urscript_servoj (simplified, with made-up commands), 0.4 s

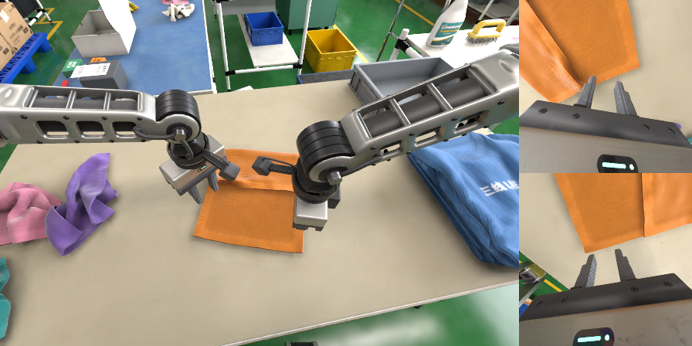R joints 96 27 -120 122 -106 66 17, 335 -85 89, 10 -2 -99, 98 -14 10, 34. L joints 81 36 -102 108 -104 75 -60, 396 118 80, 2 -1 -100, -71 71 -2, 34. Torso joints 453. Base. Head 0 53. Camera 114 0 518, 60 0 -80, 0 -100 0
right: servoj([1.6719, 0.4660, -2.0860, 2.1287, -1.8577, 1.1547, 0.2969])
right: rq_move(175)
left: servoj([1.4081, 0.6351, -1.7761, 1.8918, -1.8153, 1.3137, -1.0510])
left: rq_move(177)
set_torso([0.453])
set_base([0.000, 0.000, 0.0000])
set_head([0.0008, 0.9219])

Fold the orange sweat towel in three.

right: servoj([1.6398, 0.4626, -2.0888, 2.1084, -1.8325, 1.1363, 0.2715])
right: rq_move(182)
left: servoj([1.3937, 0.7015, -1.7858, 2.0264, -1.8769, 1.3307, -0.7128])
set_base([0.000, 0.000, -0.0005])
